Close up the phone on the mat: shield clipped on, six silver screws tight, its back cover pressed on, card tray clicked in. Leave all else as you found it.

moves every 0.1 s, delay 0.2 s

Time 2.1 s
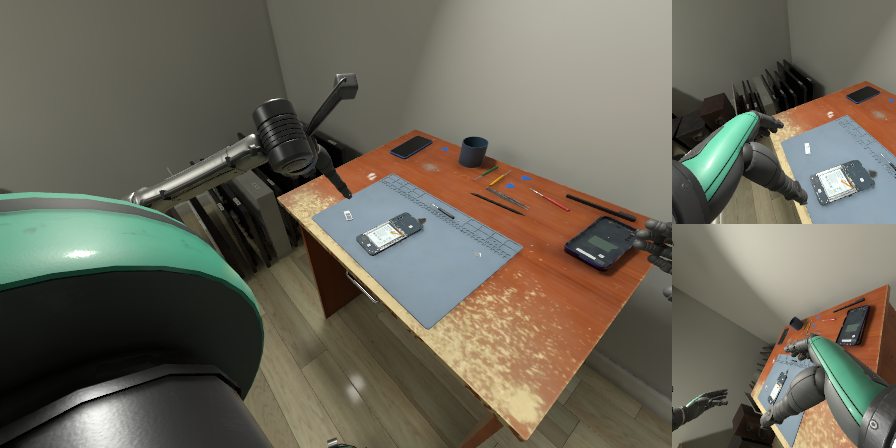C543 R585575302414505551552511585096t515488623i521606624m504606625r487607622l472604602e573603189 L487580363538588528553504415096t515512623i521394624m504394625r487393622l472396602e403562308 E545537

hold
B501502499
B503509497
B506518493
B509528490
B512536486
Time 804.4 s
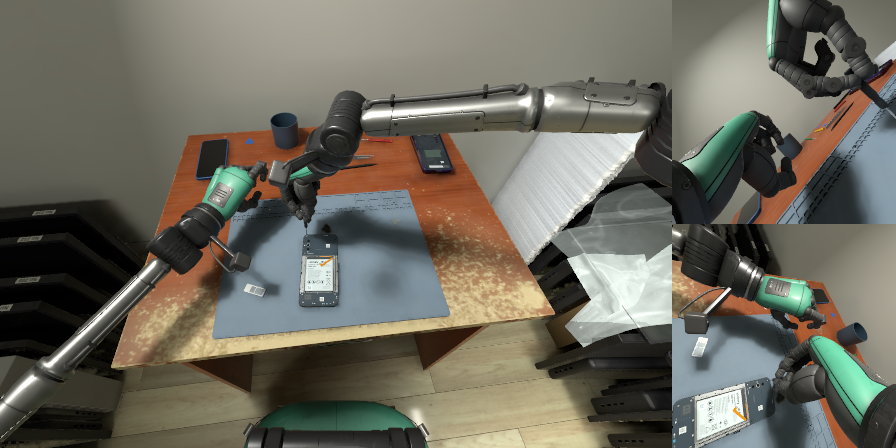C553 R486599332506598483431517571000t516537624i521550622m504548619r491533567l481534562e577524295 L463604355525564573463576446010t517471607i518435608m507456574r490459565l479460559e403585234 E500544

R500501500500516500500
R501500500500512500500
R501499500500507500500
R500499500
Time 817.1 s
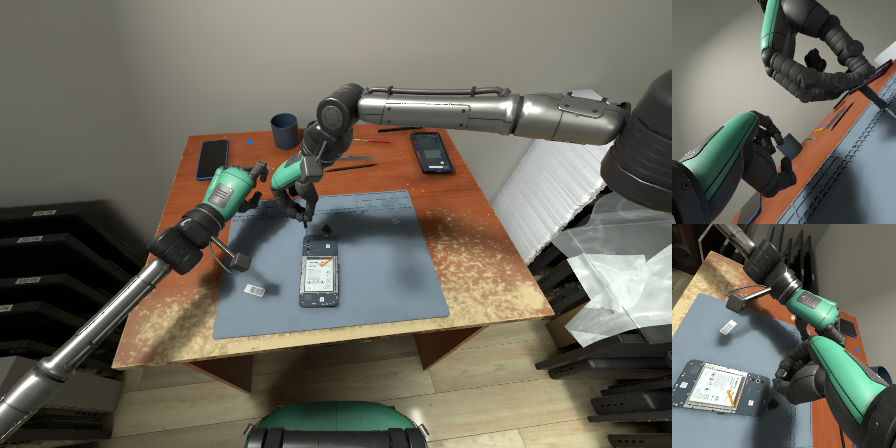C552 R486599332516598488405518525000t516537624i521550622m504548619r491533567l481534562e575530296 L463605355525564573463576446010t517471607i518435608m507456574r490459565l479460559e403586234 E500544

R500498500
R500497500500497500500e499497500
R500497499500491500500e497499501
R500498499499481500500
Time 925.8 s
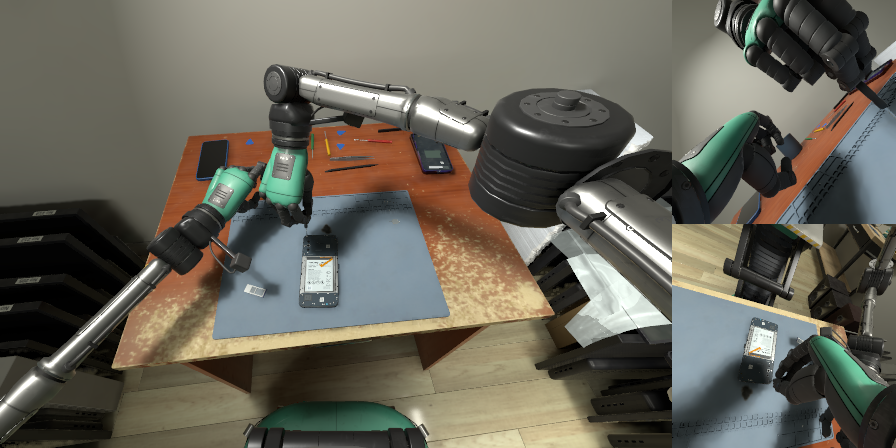C552 R487599332515598512466516407000t516537624i521550622m504548619r491533567l481534562e546536297 L463605355525564573463576446010t517471607i518435608m507456574r490459565l479460559e403586234 E500544

hold
hold
hold
hold
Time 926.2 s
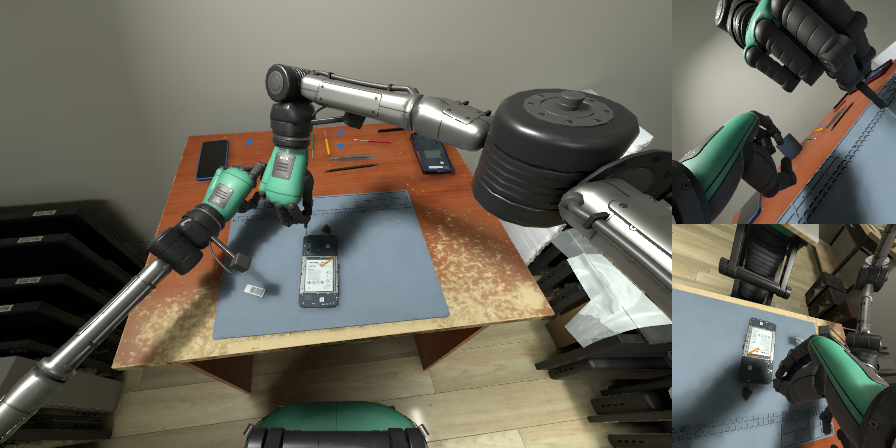C552 R487599332515598512464516408000t516537624i521550622m504548619r491533567l481534562e546536297 L463605355525564573463576446010t517471607i518435608m507456574r490459565l479460559e403586234 E500544

R500500500
R500501500
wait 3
R501501500
hold
hold
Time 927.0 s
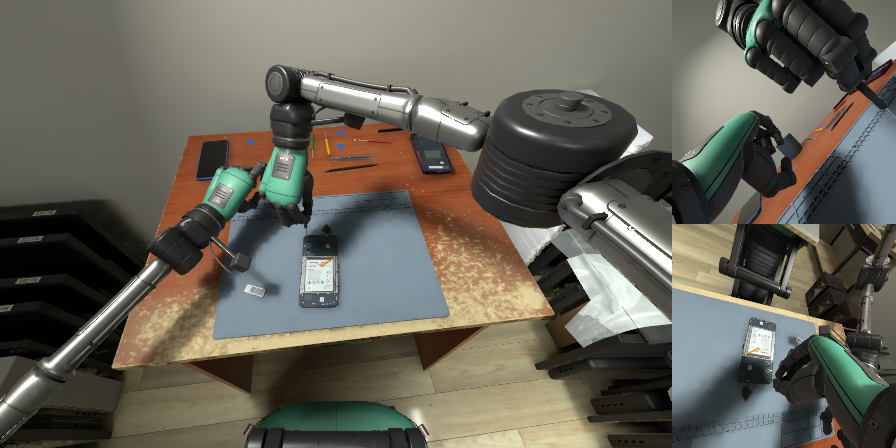C552 R487599332515598512464516408000t516537624i521550622m504548619r491533567l481534562e546536297 L463605356525564573463576446010t517471607i518435608m507456574r490459565l479460559e403586234 E500544

R500501500500504500500
R500501500500508500500
R500500500500512500500
R500500499500514500500e511498502
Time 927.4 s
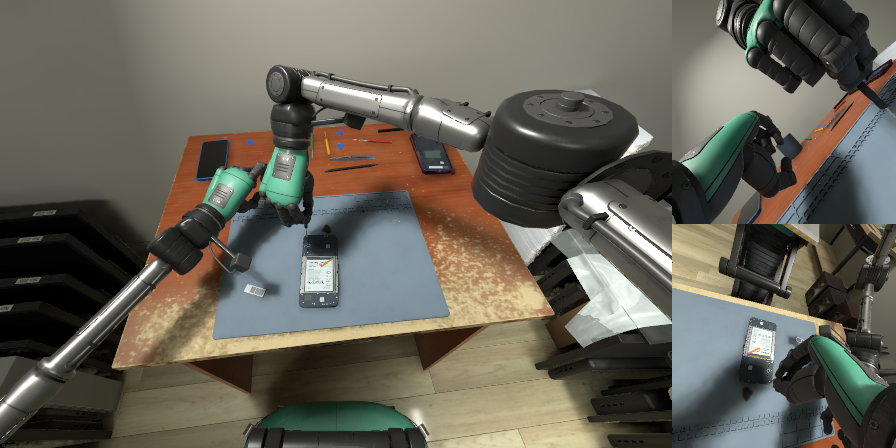C552 R487599332515598511461516409000t516537624i521550622m504548619r491533567l481534562e548536297 L463605356525564573463576446010t517471607i518435608m507456574r490459565l479460559e403586234 E500544

R500500500500515500500
R500500500500516500500
R499500500500516500500
R499500500500516500500
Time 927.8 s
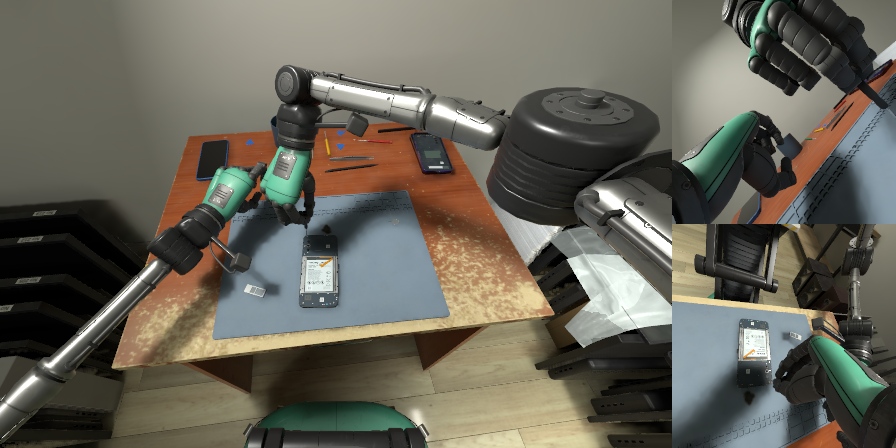C552 R487599332518598508442517420000t516537624i521550622m504548619r491533567l481534562e552536298 L463605355525564573463576446010t517471607i518435608m507456574r490459565l479460559e403586234 E500544

R500500500500515500500
R500500500500515500500
R500500500500515500500
R500500500500516501500e514497501
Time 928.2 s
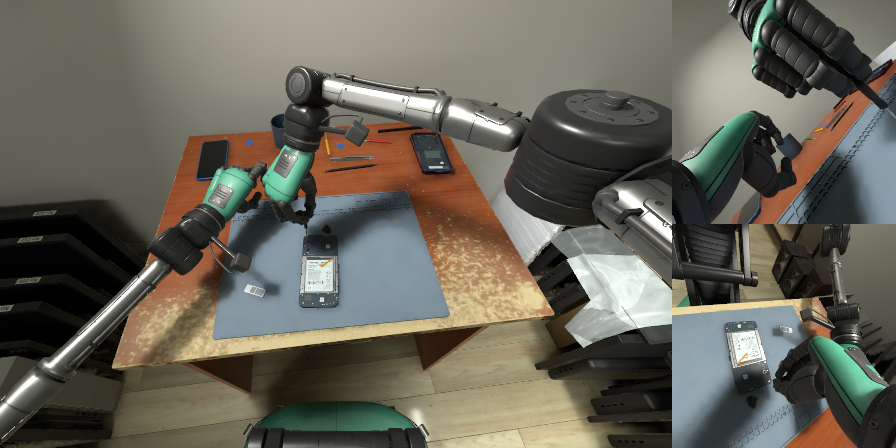C552 R487599331519598504428517432000t516537624i521550622m504548619r491533567l481534562e557537298 L463605356525564573463576446010t517471607i518435608m507456574r490459565l479460559e403586234 E500544

R500500500500516501500
R500500500500515500500
R499500500500513500500
R500500500500510500500
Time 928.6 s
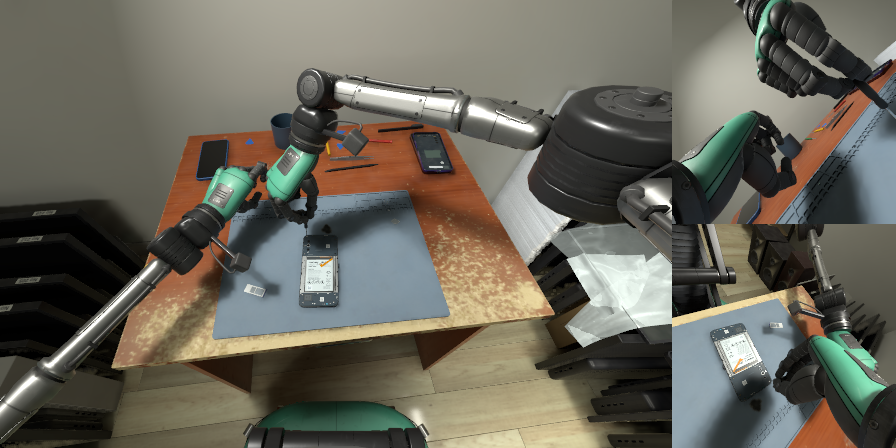C552 R487599331519598500415516450000t516537624i521550622m504548619r491533567l481534562e563535298 L463605355525564573463576446010t517471607i518435608m507456574r490459565l479460559e403586234 E500544

R500500500500506500500
hold
hold
R500500500500504500500
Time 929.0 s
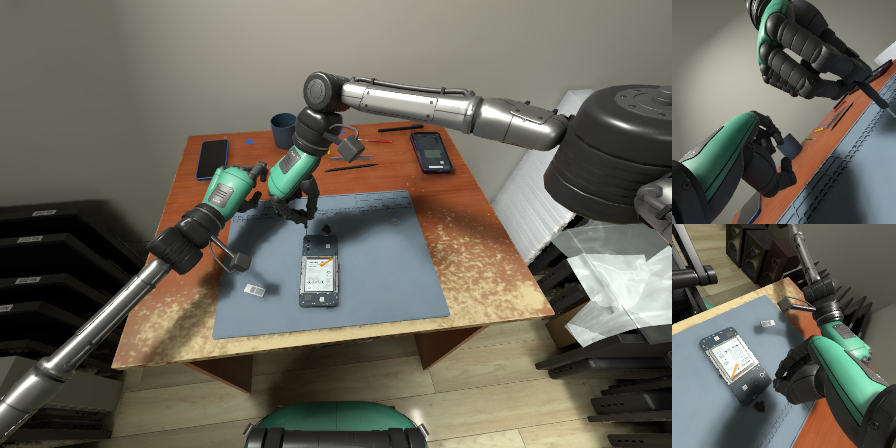C552 R487599331519598498410517461000t516537624i521550622m504548619r491533567l481534562e565535298 L463605355525564573463576446010t517471607i518435608m507456574r490459565l479460559e403586234 E500544

R500500500500509500500
R500500500500514500500
R500500500500516500500
R500500501500518500500
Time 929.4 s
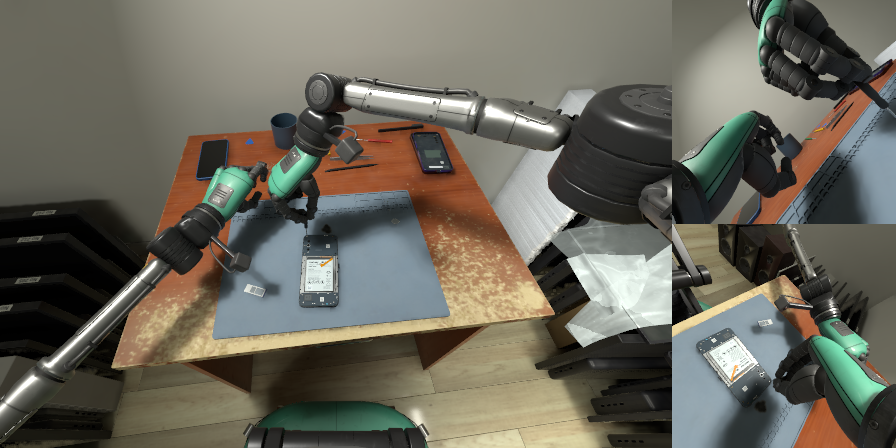C552 R487599331519598496407517468000t516537624i521550622m504548619r491533567l481534562e567535297 L463605355525564573463576446010t517471607i518435608m507456574r490459565l479460559e403586234 E500544

R499500500500518500500e511493499
R500500500500518500500
R500500500500518500500
R500500501500518500500
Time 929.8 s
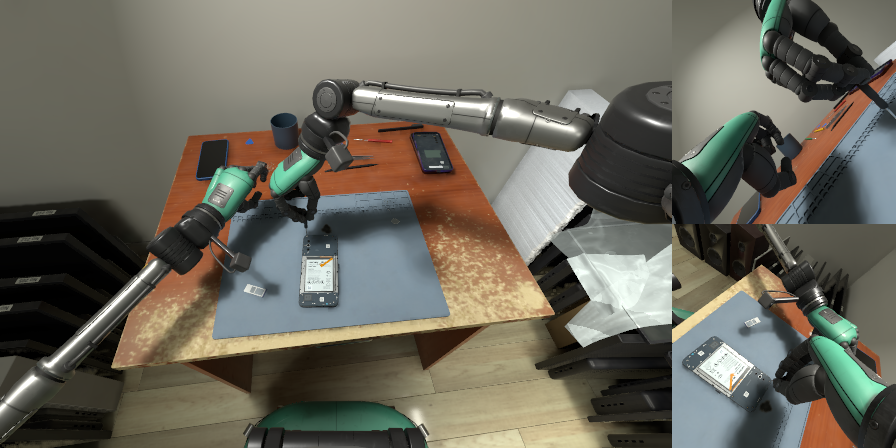C552 R487599331517598492402517492000t516537624i521550622m504548619r491533567l481534562e572533297 L463605355525564573463576446010t517471607i518435608m507456574r490459565l479460559e403586234 E500544

R500500500500518500500
R500500500500518500500e507490498
R500500500500518500500
R500500500500518500500
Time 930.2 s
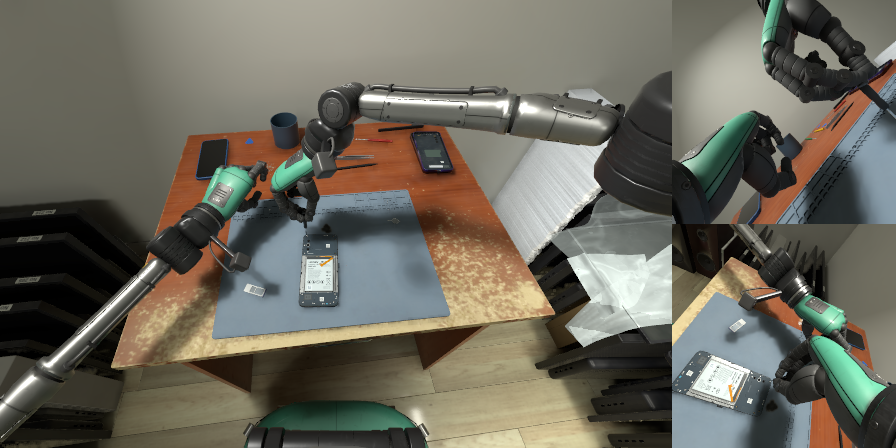C553 R487599331515598488403517517000t516537624i521550622m504548619r491533567l481534562e575530296 L463604355525564573463576446010t517471607i518435608m507456574r490459565l479460559e403585233 E500544

R500500501500518500500
R500499501500518500500
R500499500500518500500
R500500500500516500500e500489500
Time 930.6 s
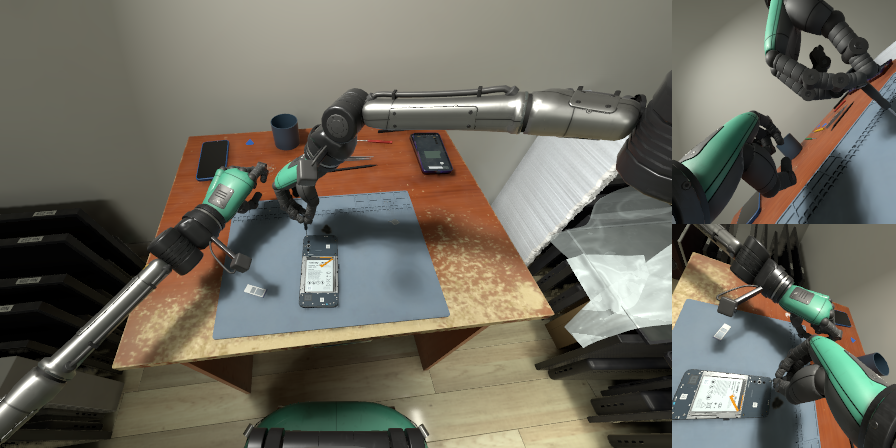C552 R486600331511598484411517543000t516537624i521550622m504548619r491533567l481534562e577527296 L463605356525564573463576446010t517471607i518435608m507456574r490459565l479460559e403586234 E500544

R500500500500512500500
R500500500500507500500
hold
R500499500
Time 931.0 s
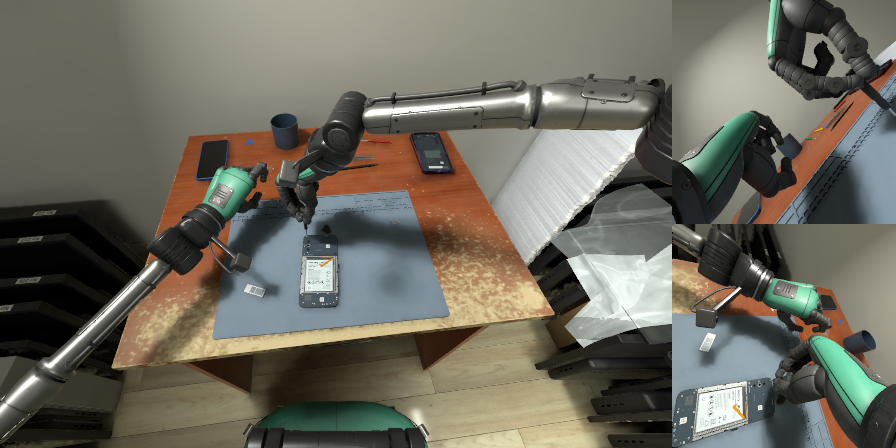C552 R486600331508598482420517558000t516537624i521550622m504548619r491533567l481534562e577523296 L463605356525564573463576446010t517471607i518435608m507456574r490459565l479460559e403586234 E500544

hold
hold
hold
hold
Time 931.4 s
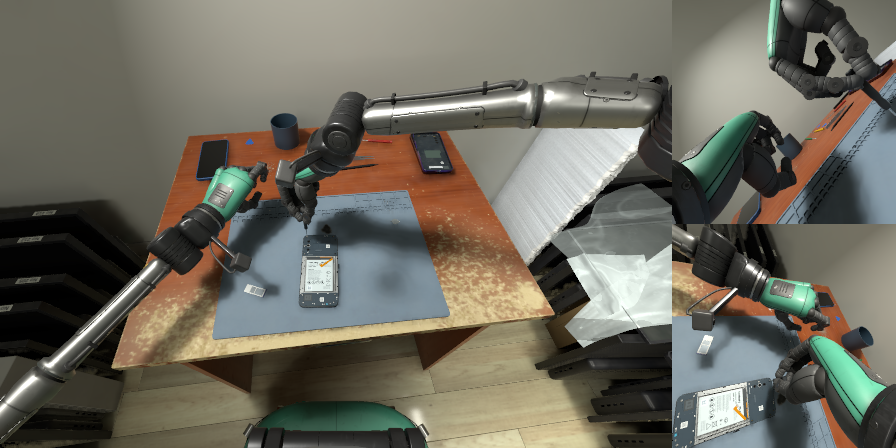C552 R486599331508598482421517558000t516537624i521550622m504548619r491533567l481534562e577523296 L463605355525564573463576446010t517471607i518435608m507456574r490459565l479460559e403586234 E500544

hold
R500499501499501500500
R500498501
R500497501499498500500
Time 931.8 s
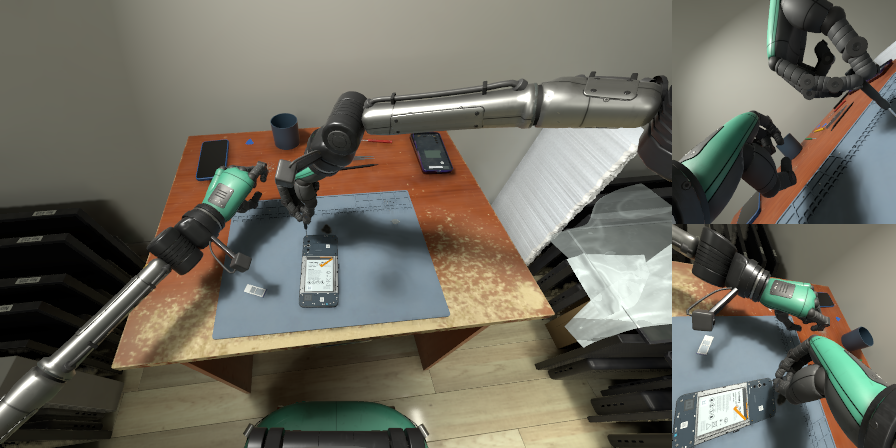C552 R486599331508598482421517558000t516537624i521550622m504548619r491533567l481534562e577523296 L463605355525564573463576446010t517471607i518435608m507456574r490459565l479460559e403586234 E500544

R500497500500492500500
R500498500500482500500
R500499499500471500500
R499500499500459500500
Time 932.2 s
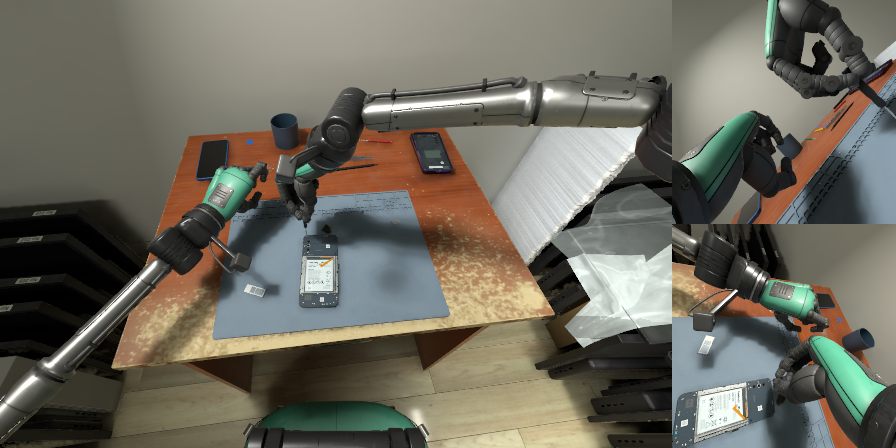C552 R486598332509598482417517553000t516537624i521550622m504548619r491533567l481534562e577525296 L463605355525564573463576446010t517471607i518435608m507456574r490459565l479460559e403586234 E500544

R500500499500451500500e480519504
R500500498500446500500
R500499498500444501500
R500500497500443501500e459510504
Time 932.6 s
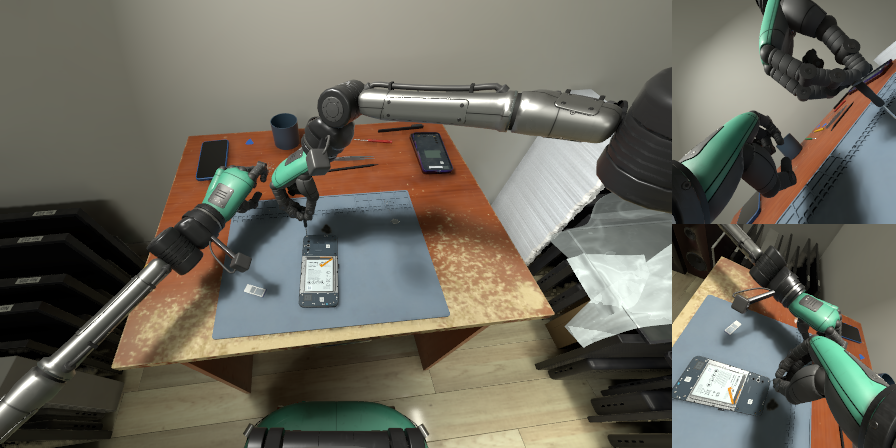C552 R487598332519598491402518490000t516537624i521550622m504548619r491533567l481534562e570532297 L463605356525564573463576446010t517471607i518435608m507456574r490459565l479460559e403586234 E500544

R501500498500443500500
R501500499501443500500
R501500499501444500500e455498497
R502500499501451500500
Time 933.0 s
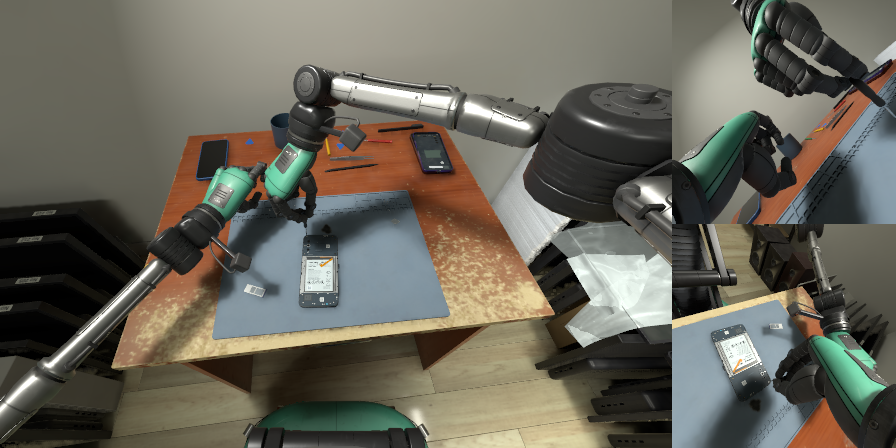C552 R487598332520598504431517430000t516537624i521550622m504548619r491533567l481534562e553536298 L463605355525564573463576446010t517471607i518435608m507456574r490459565l479460559e403586234 E500544

R502499500501461500500
R502500500500478499500
R501501501500494499500
R500502501500504499500
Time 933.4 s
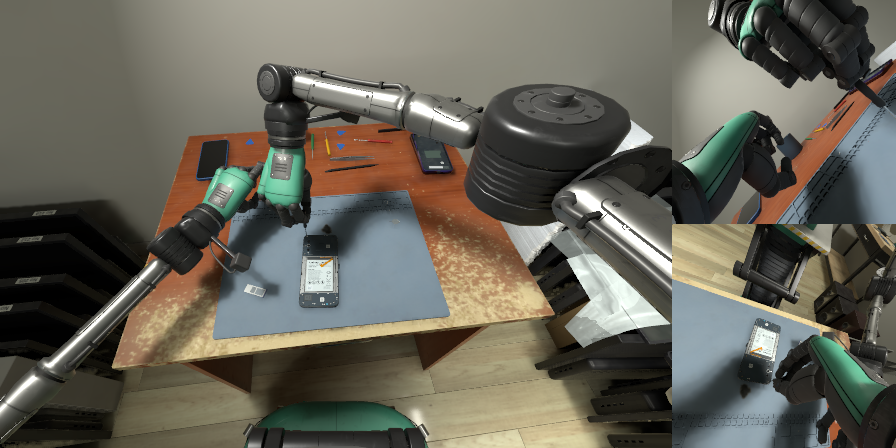C552 R487598332512598515485517403000t516537624i521550622m504548619r491533567l481534562e542535297 L463605355525564573463576446010t517471607i518435608m507456574r490459565l479460559e403586234 E500544

R500501500500507500500
hold
hold
hold
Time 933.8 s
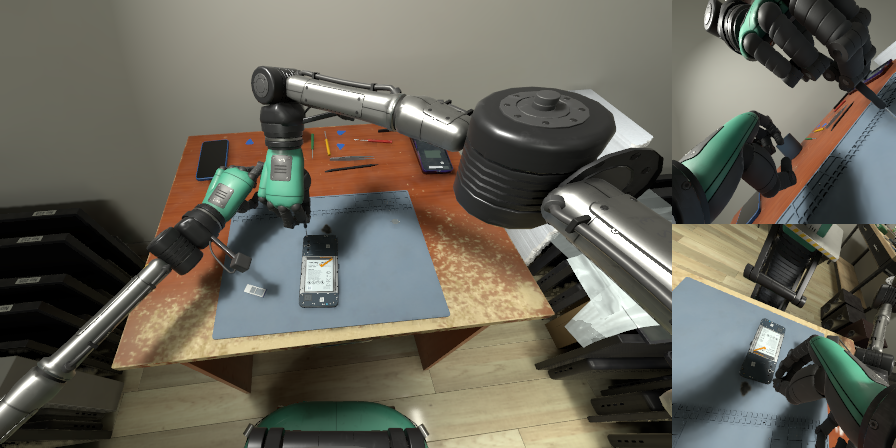C552 R487599332514598514481517403000t516537624i521550622m504548619r491533567l481534562e542535297 L463605355525564573463576446010t517471607i518435608m507456574r490459565l479460559e403586234 E500544

R500500500501502500500
R500500500501504500500
hold
R500500500
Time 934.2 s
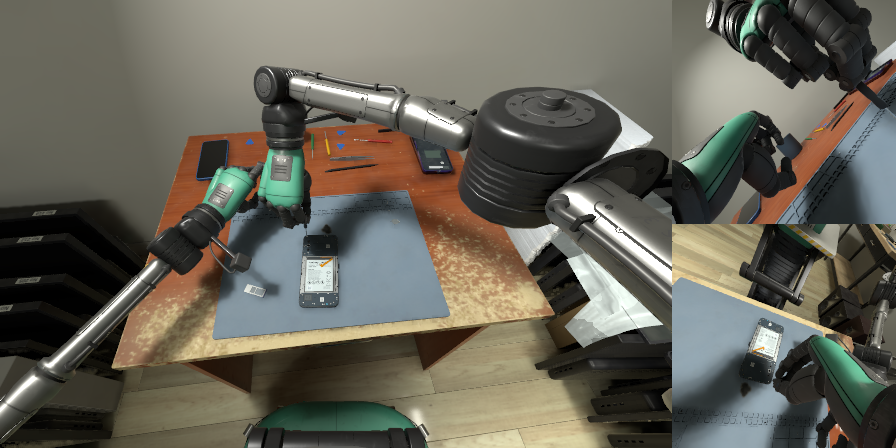C552 R487599332514598515478518404000t516537624i521550622m504548619r491533567l481534562e543536297 L463605355525564573463576446010t517471607i518435608m507456574r490459565l479460559e403586234 E500544

hold
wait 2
R500500500
R500501500
hold
